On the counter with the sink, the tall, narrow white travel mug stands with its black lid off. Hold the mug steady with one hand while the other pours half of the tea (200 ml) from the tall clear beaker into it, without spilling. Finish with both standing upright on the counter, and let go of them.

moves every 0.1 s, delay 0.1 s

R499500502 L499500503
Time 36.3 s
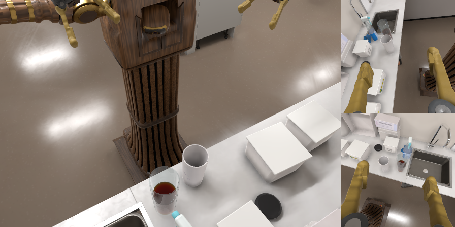C552 R454594385555561443420516442100e357599419 L560616435439555443431497572100e598593546

R501501497499500500500 L497502500500499500500
R505506487498500499500 L493509494500498500500
R510516474496501499500 L487519484500496500500
R514526463495502498500 L482527475500494499500
R517536458493502498500 L479533469500493499500
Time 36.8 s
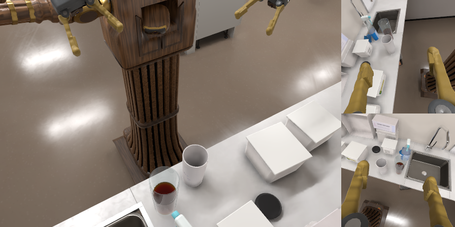C552 R456598379555559441420515442100e357600418 L557620431440555441429497570100e598591543

R518542459493502498500 L477536467500493499500
R517547464492502498500 L477537467500492499500
R517551469492502498500 L476537467499492499500
R516554473492502498500 L476537467499492499500
R515556477492502498500 L476537467499493500500
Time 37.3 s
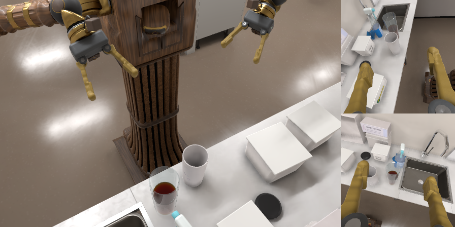C552 R464618361554551433419511443100e359604414 L547636415448556435421498562100e596581526

R515559481493502499500 L476537467499493500500
R514560485493502499500 L476537467499492499500
R514561489492502498500 L476537467499492499500
R512562492492502498500 L476537466499492499500
R512563494492501498500 L476538466499493500500
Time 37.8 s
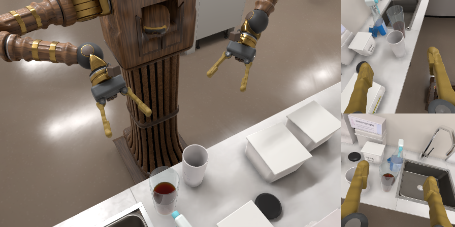C552 R471644352552542426417506445100e365607407 L538653400456556430415499553100e590578500

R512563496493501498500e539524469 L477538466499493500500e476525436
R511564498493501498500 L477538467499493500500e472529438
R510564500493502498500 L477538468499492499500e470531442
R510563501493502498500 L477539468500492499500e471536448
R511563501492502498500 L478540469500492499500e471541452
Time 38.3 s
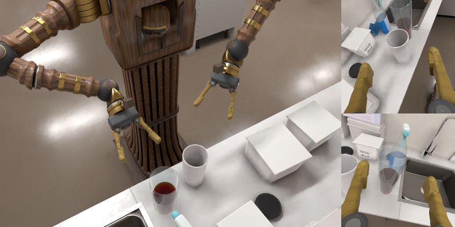C552 R476672350551532420415503447100e377618397 L528671384464556425410500543100e578583475

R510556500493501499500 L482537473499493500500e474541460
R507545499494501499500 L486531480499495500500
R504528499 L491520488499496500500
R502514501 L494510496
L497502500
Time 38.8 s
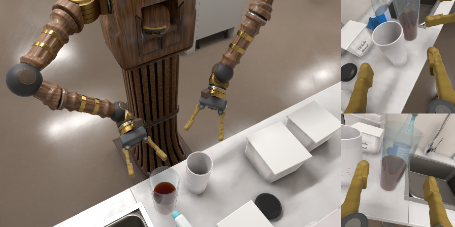C552 R480693349550524417414500448100e391632391 L523685374471556422407500535100e567595460

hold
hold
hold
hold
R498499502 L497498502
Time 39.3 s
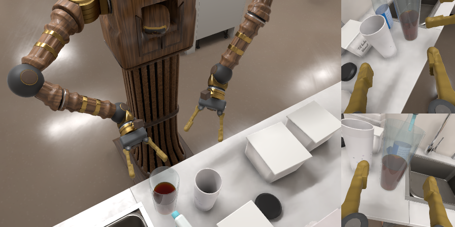C552 R480693349550524417414500448100e392633391 L523685374471556422406500535100e566595459

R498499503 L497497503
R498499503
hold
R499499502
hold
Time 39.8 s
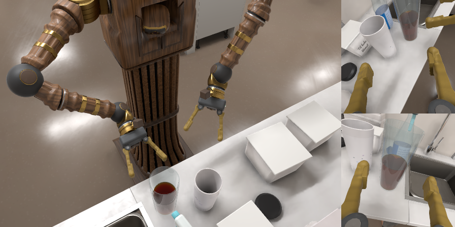C552 R480693349550524417414500448100e391633391 L522685374471556422406500535100e566595459

hold
R501506496500498500500 L500502492
R503512490499496500500 L503505480
R506518485499492500500 L506510467499500500500
R508519483499488499500 L508512459497499501500
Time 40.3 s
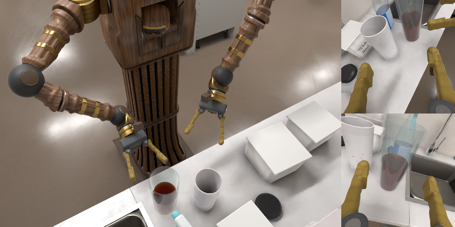C552 R481696347552524418416500446100e392633391 L523686370471556422406500535100e566597458

R510517483499485499500 L507513455494498502500
R510515485499484499500 L505511454491497503500
R512514485500486500500 L501510457488496504500
R514513483500488500500 L497510462486495505500
R516511483 L493509467489496504500
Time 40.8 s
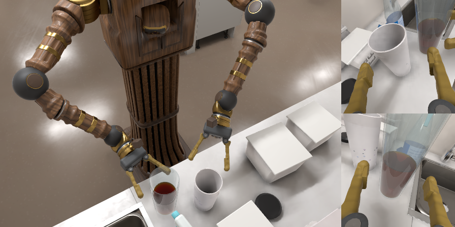C552 R487704338570522432430500428100e395636391 L525693347472544414405500531100e564623454

R517509484 L489507472
R515506487 L488503478
R513504489 L489501484498500500500
R510502492 L494499490
R508501495 L497501498
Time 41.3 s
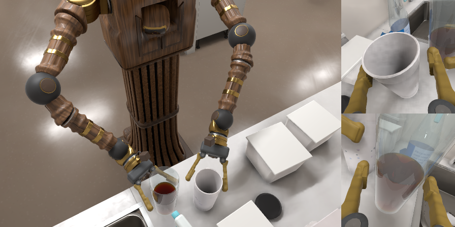C552 R493707331572522434432500426100e402639390 L523697335472538412405499530100e555639453

R505500498 L497500505
hold
hold
R499498502
hold
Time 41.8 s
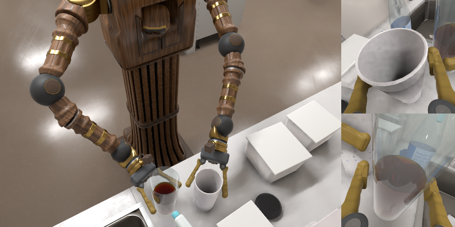C552 R495708330572522434432500427100e405640389 L523700332472538412405499530100e548649454

R499498502500499500460 L496489512499500500460
R499498503500499500460 L496489512499500500460
R499498503500500500460 L497490512500500500460
R500498503499500500465 L497489511500500499467
hold
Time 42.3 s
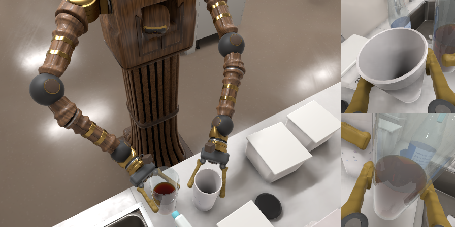C552 R495708330572522434432500426082e405640389 L523700332472538412405499530084e548650454

hold
R499499502500500500500
hold
hold
hold
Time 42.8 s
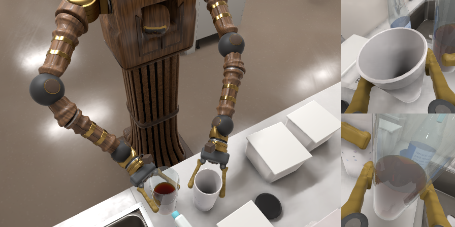C552 R495708330572522434432500426082e405640389 L523700332472538412405499530084e548650454

hold
R499493502
R500487501499501501500
R500478496498506502500
R500474491496510503500
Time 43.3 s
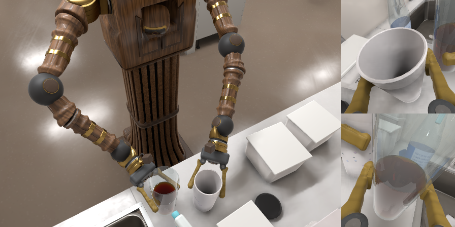C552 R495706329571523433432499427082e404639389 L523700332472538412405499530084e548650454

R498477488495514504500
R497483487494515506500
R496488488494516508500
R496491489493515509500
R495492491493513511500
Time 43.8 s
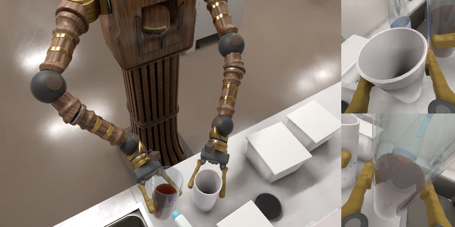C552 R494699323553522418418488444082e408634387 L523700332472538412405499530084e548650454

R495491493492512513500
R496491495492510514500
R498490497492508515500
R498489499492506516500
R499489500492504516500
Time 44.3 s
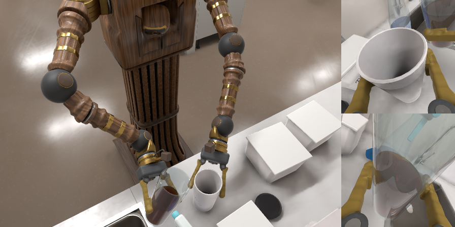C552 R493696319535521409416465460081e416632386 L523700332472538412405499530084e548650454

R499489501492503517500
R500489502492502517500
R501489503493502517500
R502489504493501517500
R502489503493501517500
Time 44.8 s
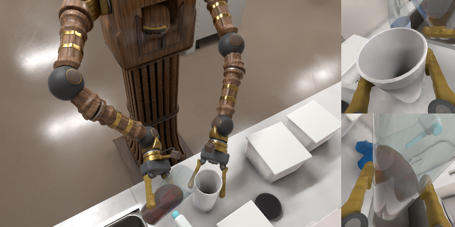C552 R493692319526518405426440469081e422629386 L523700332472538412405499530084e548650454

R502489504493500517500
R502489503493500516500
R503490504493500515500
R502493504495500512500
R501493503496500509500
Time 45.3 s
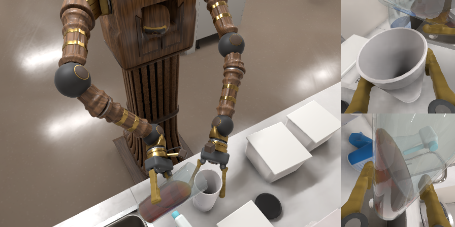C552 R494689320522514403444421476081e428626385 L523700332472538412405499530084e548650454

R500495503
hold
hold
hold
hold
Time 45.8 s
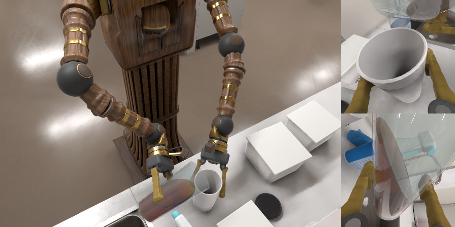C552 R495688320521513403448417478081e430625386 L523700332472538412405499530084e548650454

R497495501497500505500
R495491499495501510500
R495487499494501514500
R497486500494500514500
R498487502494500513500
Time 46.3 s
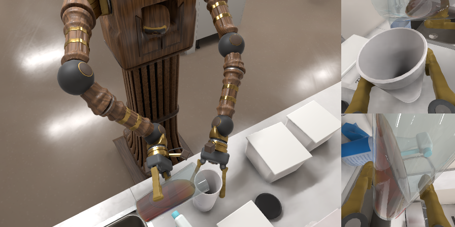C552 R494685319519510402458411483081e431623386 L523700332472538412405499530084e548650454

R498488502494500512500
R498489502495500510500
R499491502497500508500
R499493503498500505500
R499495503498500504500
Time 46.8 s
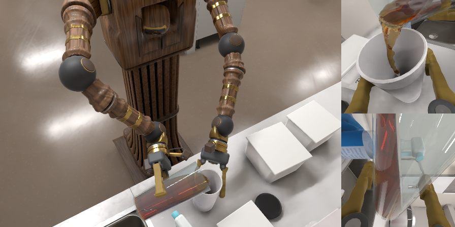C552 R494681319518506402473404489081e432620386 L523700332472538412405499530084e548650454

R499495502498500503500
R499495502499500503500
R499495502499500502500
R499496503499500502500
R499497503499500502500
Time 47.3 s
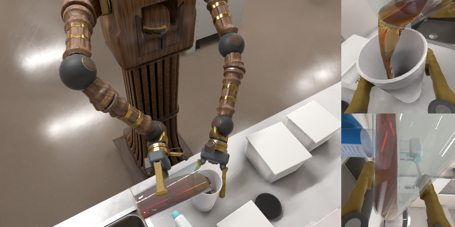C552 R494680319518505402477403491081e433619386 L523700332472538412405499530084e548650454

R499496503499500502500
hold
R499497502499500502500
R499497502
R499497502499500502500
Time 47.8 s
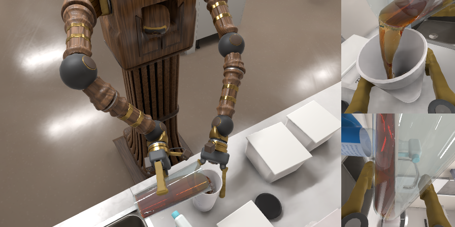C552 R494680319518505402480402492081e434618386 L523700332472538412405499530084e548650454

R499496503
R499497503499500502500
R499496503
R499497502499500502500
hold
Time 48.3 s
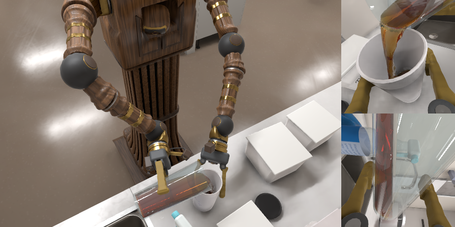C552 R494679319518504402483402493081e434617386 L523700332472538412405499530084e548650454

hold
hold
hold
hold
hold
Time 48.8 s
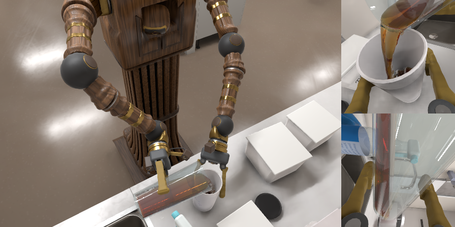C552 R494679319518504402483402493081e434617386 L523700332472538412405499530084e548650454

hold
hold
hold
hold
hold
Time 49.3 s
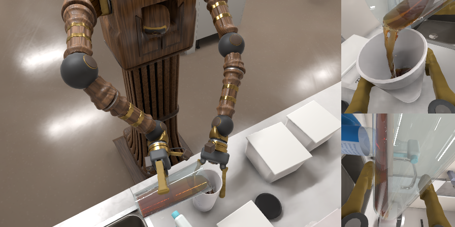C552 R494679319518504402483402493081e434617386 L523700332472538412405499530084e548650454

R498499502500500499500
R498502502502500495500
R497506502504500491500
R497511502506500486500
R498513502507500483500
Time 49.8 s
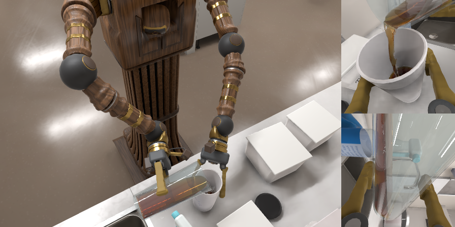C552 R494680319518506402476403490081e433618386 L523700332472538412405499530084e548650454

R500514503507500482500
R500513504507500483500
R501511504506500485500
R501508503505500488500
R501504503503500493500
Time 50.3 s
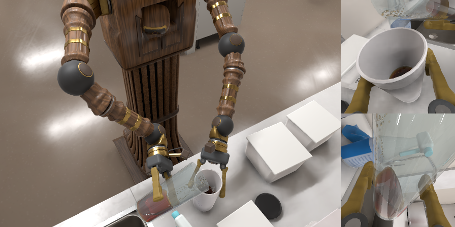C552 R494687319520511403452414480081e430624386 L523700332472538412405499530084e548650454

hold
hold
hold
hold
hold
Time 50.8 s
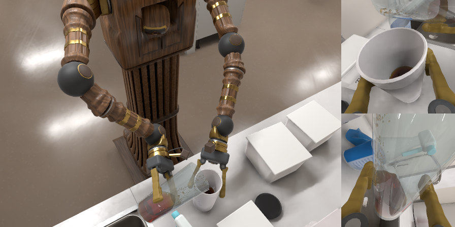C552 R495688319520512403448417479081e430625386 L523700332472538412405499530084e548650454

hold
hold
hold
hold
hold
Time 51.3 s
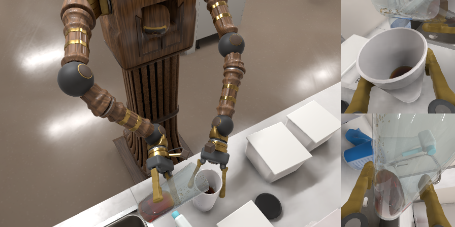C552 R495688319520512403449417479081e430625386 L523700332472538412405499530084e548650454

hold
hold
hold
hold
hold
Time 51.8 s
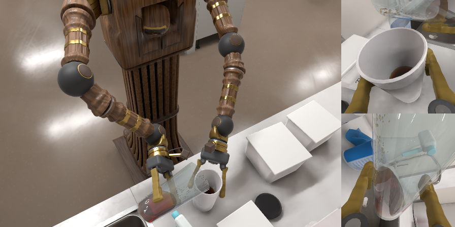C552 R495688319520512403449417479081e430625386 L523700332472538412405499530084e548650454

hold
hold
hold
hold
hold
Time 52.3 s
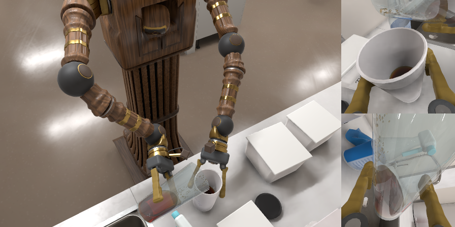C552 R495688319520512403449417479081e430625386 L523700332472538412405499530084e548650454

hold
hold
hold
hold
R497499502501499497500
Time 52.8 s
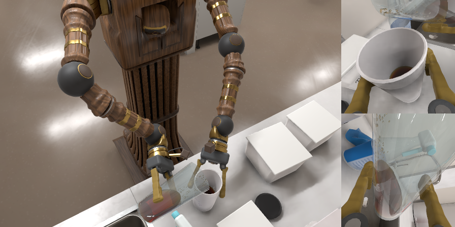C552 R495688319520512403449417479081e430625386 L523700332472538412405499530084e548650454

R496501501503499492500
R494504501505499487500
R494506500507500484500
R494507501508500482500
R495508501508499481500
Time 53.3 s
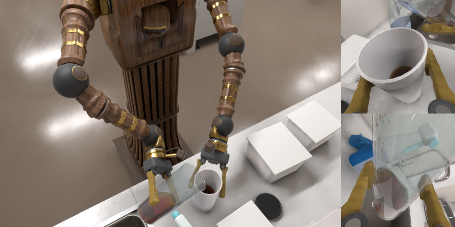C552 R493690319523515404436428473081e427626385 L523700332472538412405499530084e548650454

R496509502508499481500
R496508501508499481500
R497508502508498481500
R497508503508497482500
R499508505508495482500
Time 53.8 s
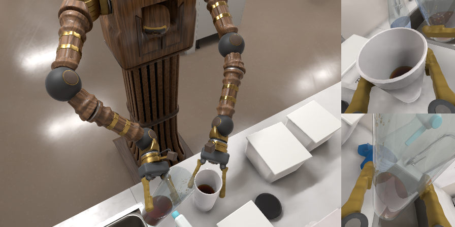C552 R492694318530520407419454464081e420630386 L523700332472538412405499530084e548650454

R499507507508493483500
R501506509508491483500
R502506512508489485500
R503506514508487487500
R504505517508484488500
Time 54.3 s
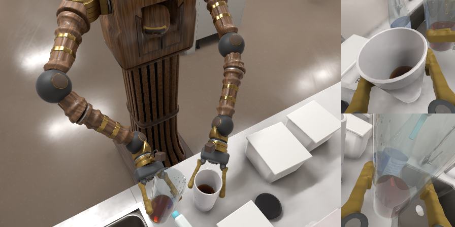C552 R493698321547521414416482449081e412633387 L523700332472538412405499530084e548650454

R503506519507483490500
R502508521506482492500
R501514519505484495500
R500520515503488497500
R499519510502493498500
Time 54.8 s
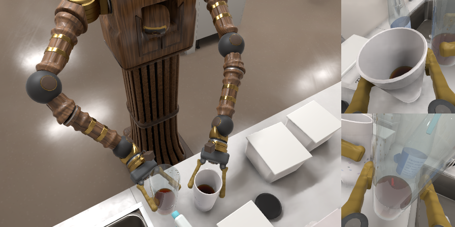C552 R495703328569522431429499429081e404636388 L523700332472538412405499530084e548650454

R499514507
hold
hold
hold
R500499503500499500518 L497489512499499500516
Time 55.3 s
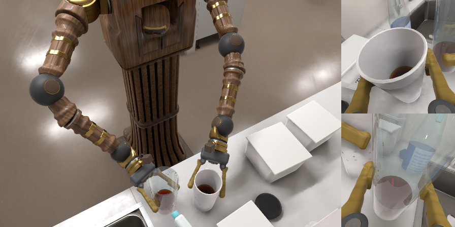C552 R495708330572522434432500426081e404640389 L523700332472538412405499530084e548650454

hold
hold
L497490511500500499500
R498499503 L496488511
R494497506 L496484515
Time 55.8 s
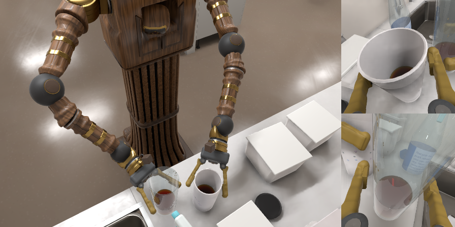C552 R495708330572522434433500426099e405640389 L523700332472538412405499530100e548650454

R490496511 L495481521
R485494515 L496480527
R480491520 L500480532500499499500
R475489524 L503481536
R472485527 L505476539501500500500e525468506
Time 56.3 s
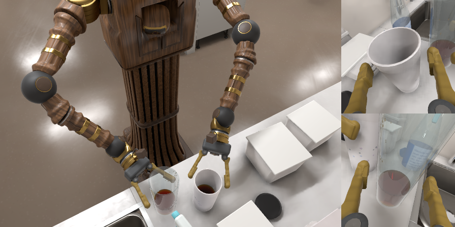C552 R489706335572522434433500426099e399638390 L526696340474538411404500528100e558636453

R469481530 L506472541e525468509
R469475530499500500500 L507466539e524466512
R470472528e487492504 L506465537500501500500e522470514
R475472524e476489510 L504465531
R481474519 L502470524
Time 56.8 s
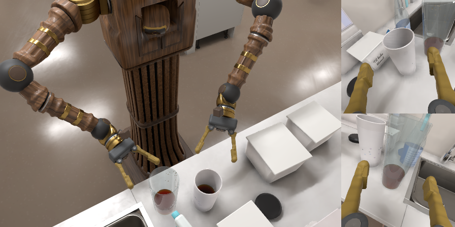C552 R476697347572522434432500426099e383631395 L531684356475540412404500527100e570614458

R487482512 L500478515
L497488508
hold
R500498501
hold
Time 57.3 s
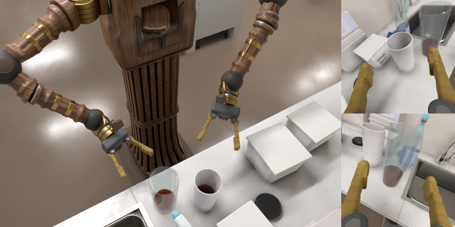C552 R472691350572522434433500426099e375628399 L533678361475540412404500528100e574605462

hold
hold
hold
hold
R499500502
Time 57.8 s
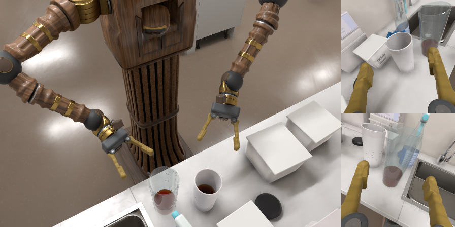C552 R472691350572522434433500426099e375628399 L532678361474540412404500528100e574605462

hold
hold
hold
hold
hold
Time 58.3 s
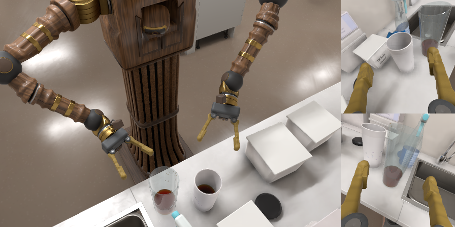C552 R472691350572522434433500426099e375628399 L532678361474540412404500528100e574606462

hold
hold
hold
hold
hold
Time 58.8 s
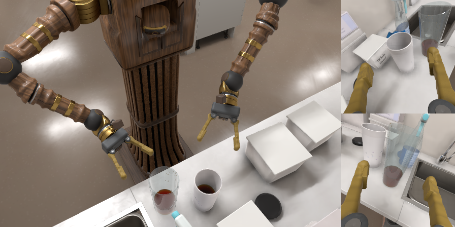C552 R472691350572522434433500426099e375628399 L532678361474540412404500528100e574606462

done
